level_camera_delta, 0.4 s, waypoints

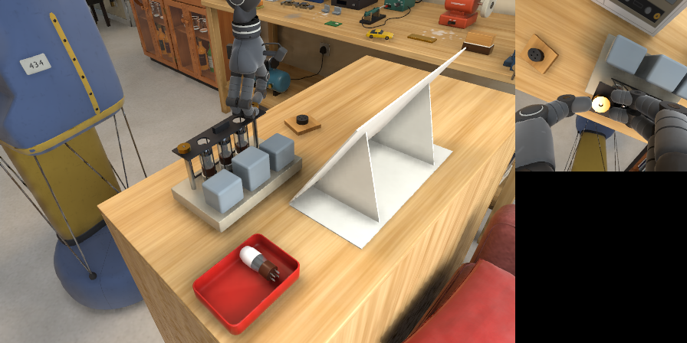R -43 441 777, -1 100 0, -39 0 -92, 27, tips 0 -26 158, 15 24 160, -15 23 160. Camera 593, -5 63 77, 100 7 0

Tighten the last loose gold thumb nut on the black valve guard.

R500500500500402500501t500500500i500500500m500500500
